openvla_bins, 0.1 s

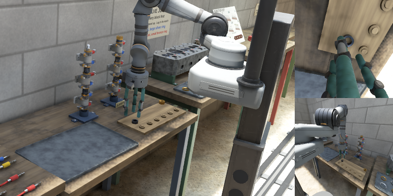R -67 64 1822, -12 92 37, 89 -6 44, 52. Base. Camera 812, 12 -92 -37

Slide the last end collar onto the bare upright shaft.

129 136 133 128 128 128 104 128 128 128
